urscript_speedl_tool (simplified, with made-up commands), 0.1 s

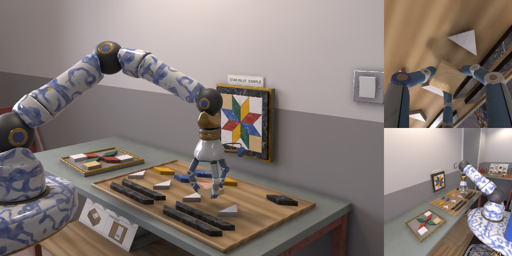R 43 430 1127, 0 100 0, -74 0 -67, 57, tips 0 -34 146, 32 18 146, -33 19 146. Base. Camera 491, -1 22 98, 100 2 0

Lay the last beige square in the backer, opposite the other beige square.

speedl(in_tool([-0.160, -0.026, -0.020, 0.00, 0.00, -0.26]), a=5)
rq_move(180)
set_thumb([0.000, 0.000, 0.000])
set_index([0.000, 0.000, 0.000])
set_middle([0.000, 0.000, 0.000])
set_base([0.000, 0.000, 0.00])
